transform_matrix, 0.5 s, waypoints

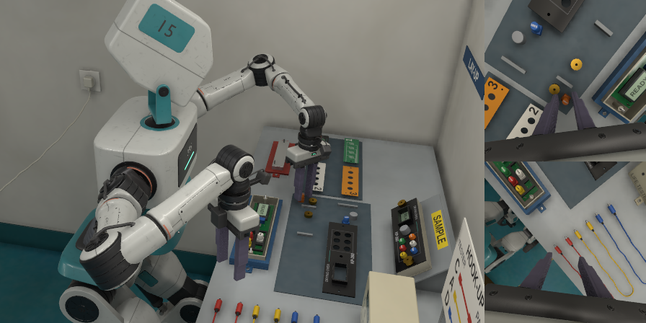R 321 -324 138, 1 0 -100, 68 -74 0, 60. L 460 171 28, 0 0 -100, -74 -68 0, 30. Base. Camera 461 -1283 955, -11 86 -50, 99 16 5
right matrix: 0.737 0.675 0.005 0.321 0.675 -0.737 0.001 -0.324 0.004 0.003 -1.000 0.138; gripper: 0.060
left matrix: 0.677 -0.736 0.000 0.460 -0.736 -0.677 0.001 0.171 -0.001 -0.001 -1.000 0.028; gripper: 0.030
base: 0.000 0.000 0.000

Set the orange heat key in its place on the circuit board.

right matrix: 0.737 0.675 0.003 0.321 0.675 -0.737 0.002 -0.324 0.003 0.001 -1.000 0.138
left matrix: 0.678 -0.735 0.001 0.460 -0.735 -0.678 0.000 0.171 0.000 -0.001 -1.000 0.035; gripper: 0.012
